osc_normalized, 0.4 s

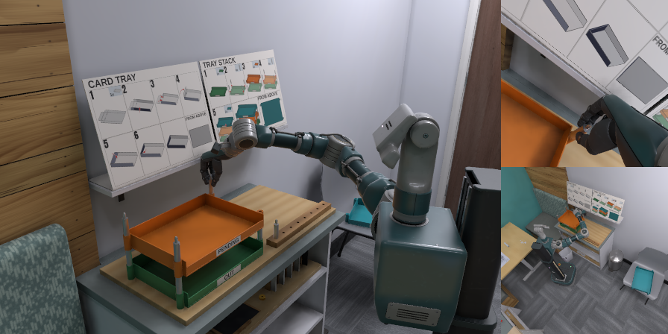R 626 -322 1004, 12 -4 -99, 91 -40 13, 8, tips 15 33 124, 21 56 126, 4 57 126, -13 51 122, -28 53 109. Base. Camera 172 913 1566, 23 -90 -36, -97 -25 0

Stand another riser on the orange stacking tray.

[0.001, -0.001, -0.010, 0.000, 0.000, 0.000, 0.89, -0.004, -0.043, 0.012, 0.004, 0.023, 0.010, -0.003, 0.029, 0.011, 0.000, 0.000, 0.000, 0.000, 0.000, 0.000, 0.000, 0.000, 0.000]
